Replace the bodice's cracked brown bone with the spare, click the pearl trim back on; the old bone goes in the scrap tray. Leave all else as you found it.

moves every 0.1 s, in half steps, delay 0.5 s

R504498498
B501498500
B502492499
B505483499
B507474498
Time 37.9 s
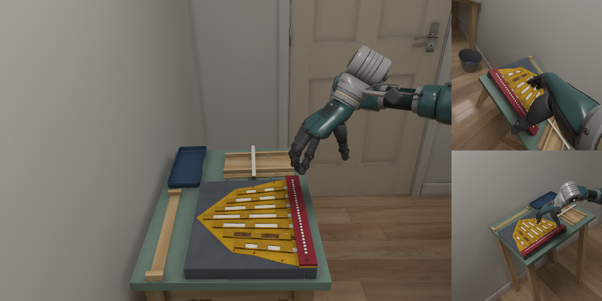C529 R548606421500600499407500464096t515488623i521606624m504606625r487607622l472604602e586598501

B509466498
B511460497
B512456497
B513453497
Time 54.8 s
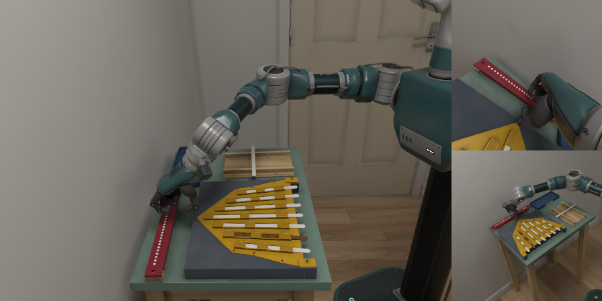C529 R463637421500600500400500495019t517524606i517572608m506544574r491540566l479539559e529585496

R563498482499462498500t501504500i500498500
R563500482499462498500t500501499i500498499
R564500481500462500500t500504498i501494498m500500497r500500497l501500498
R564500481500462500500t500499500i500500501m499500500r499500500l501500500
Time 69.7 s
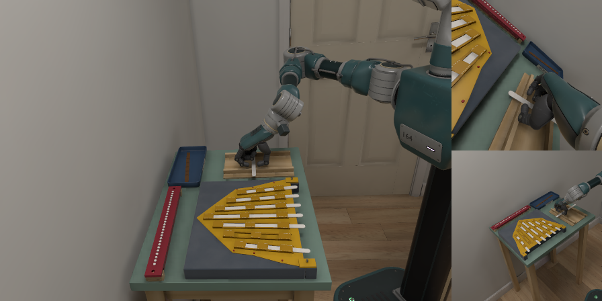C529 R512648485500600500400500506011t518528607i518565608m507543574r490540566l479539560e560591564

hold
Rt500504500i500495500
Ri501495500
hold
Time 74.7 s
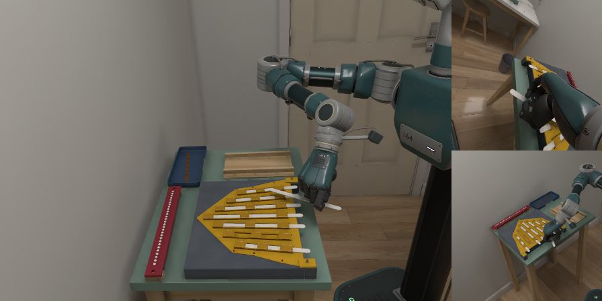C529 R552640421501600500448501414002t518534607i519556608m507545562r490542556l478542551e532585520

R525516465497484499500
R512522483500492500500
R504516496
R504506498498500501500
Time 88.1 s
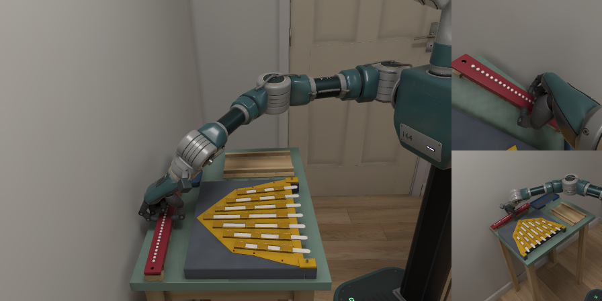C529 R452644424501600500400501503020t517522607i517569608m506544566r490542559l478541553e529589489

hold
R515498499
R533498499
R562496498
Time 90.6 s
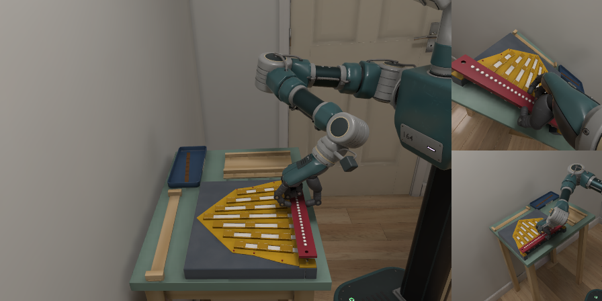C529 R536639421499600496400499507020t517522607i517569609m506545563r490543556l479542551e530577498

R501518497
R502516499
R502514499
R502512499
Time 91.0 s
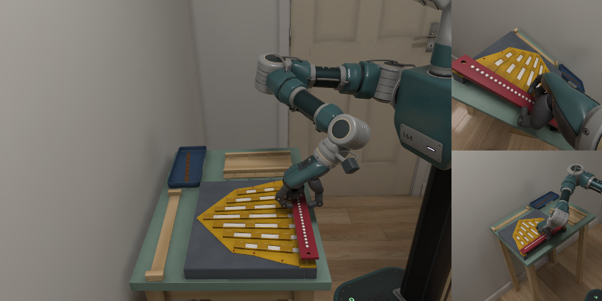C529 R536639421500600496400500507020t517522607i517569609m506545563r490543556l479542551e530578497

R502506499
hold
hold
R502512499t501515494i503483492m500500501
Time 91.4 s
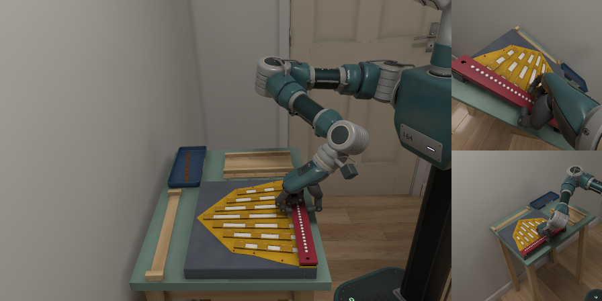C529 R536643421499600496400500507020t517522607i517569609m506545563r490543556l479542551e530580497

R502522499t502520492i504479489
R502530499
R502536499502500499500
R501534497i503478490m500500499
R501530497
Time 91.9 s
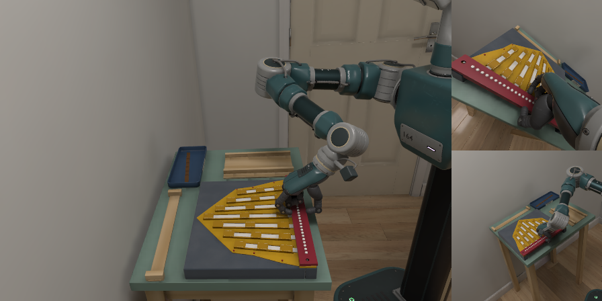C529 R536644421499600495400499507020t517522607i517570608m506545563r490543556l479542551e529581497

R501518497
R501506497
R503494496
R503486496
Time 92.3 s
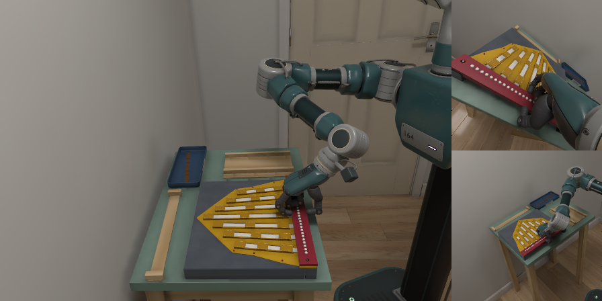C529 R536645421498600495400498507020t517523605i519570607m506545564r490543556l479542551e529581497

R503486496
R504488496
R504488496t501522490i501480488
hold
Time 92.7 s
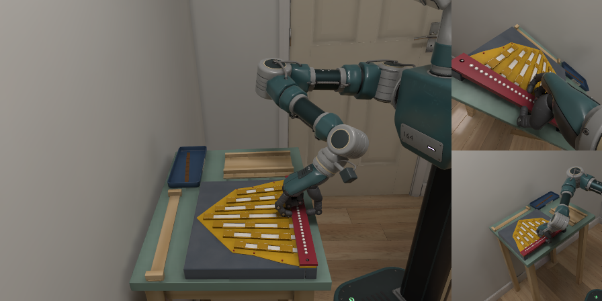C529 R536645422499600496400499507020t518522606i520569608m506545563r490543556l479542551e529581497

hold
R504496494
R504498494t499517493i495481489
Rt499506498i497494498
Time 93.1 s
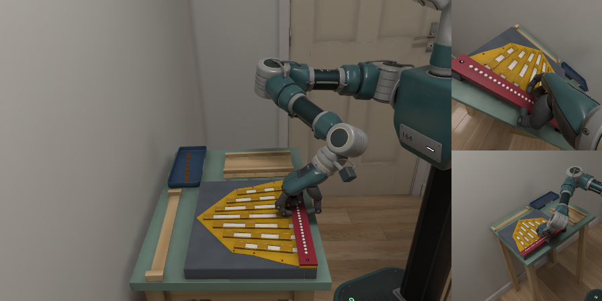C529 R536645422499600496400500507020t518522608i521568609m506545563r490543556l479542551e529581497

R504498494t501499500i501500500
Rt503498500i503501500
Rt502497500i502502500
Rt500496500i501503500
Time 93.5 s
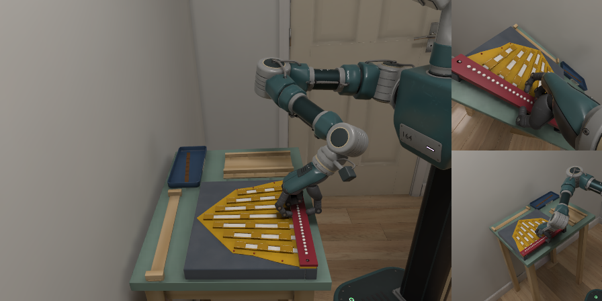C529 R536644422499600496400499509020t520522608i526568609m506545563r490543556l479542551e529581496

Rt498495500i499508500m500499503r500499502l500499502
Rt497497499i495508499m500499506r500498504l501498503
Rt498500499i494505499r500498507l501498505
Rt499501499i494501499m500500506l500499503
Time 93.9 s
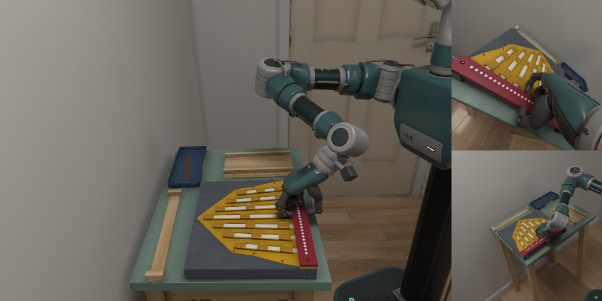C529 R536644421499600496400499507021t519521608i525569609m506545563r490543556l479542551e529580496

Rt499501499i496499499m500500506
R502490499i497499499r500500502l500500502
R502476499m500500503r500500502
R504454498
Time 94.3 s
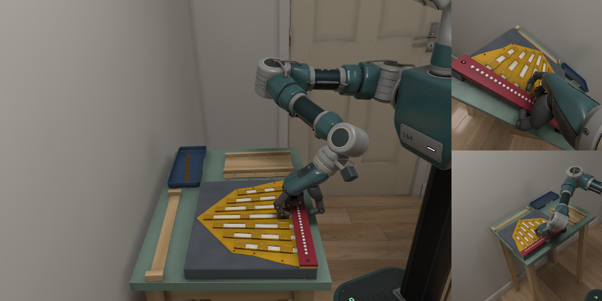C529 R536644421499600496400499507030t517516608i522577609m506544567r490542559l479540553e529580496

R506436499i499500500r500500502l500500502
R515420499r500499501e513436504
R525414496e521416498
R536418496e529408495
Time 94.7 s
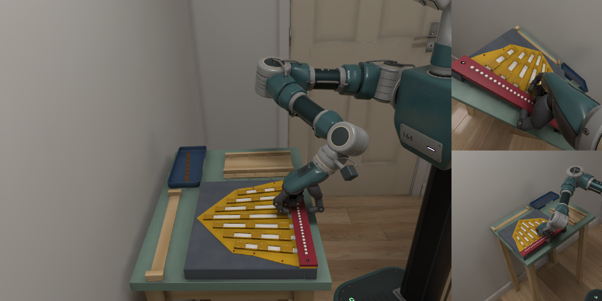C529 R536643421499600496400499507028t516517607i517577608m506544573r490541564l478540556e530580497

R540432496l501499501e526426494
R532454497e518456496
R520472499
R508488498
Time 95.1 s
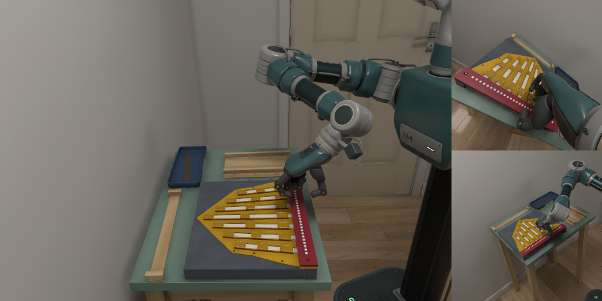C529 R537629421499600496400499507028t516517607i516576607m506544574r490540566l478540559e531572498

R504496498
hold
hold
hold
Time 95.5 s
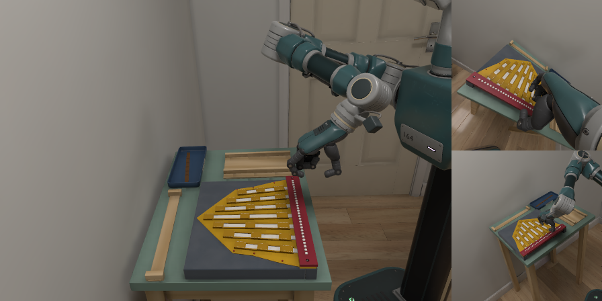C529 R544617421499600496400499507028t516517607i516577607m506544574r490540566l479539560e536556496

hold
hold
hold
hold
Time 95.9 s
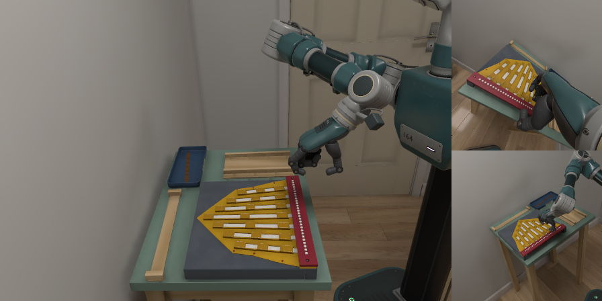C529 R545616421499600496400499507028t516517607i516577607m506544574r490540566l479539560e537556496

hold
hold
hold
hold
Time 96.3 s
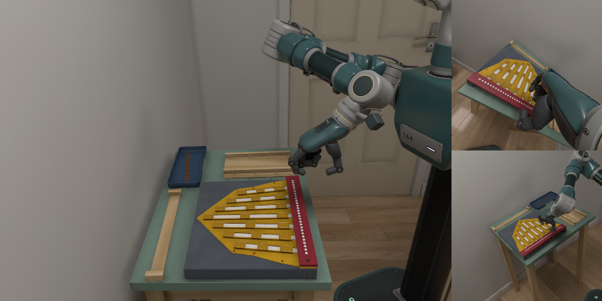C529 R545616421499600496400499507028t516517607i516577607m506544574r490540566l479539560e537556496

done
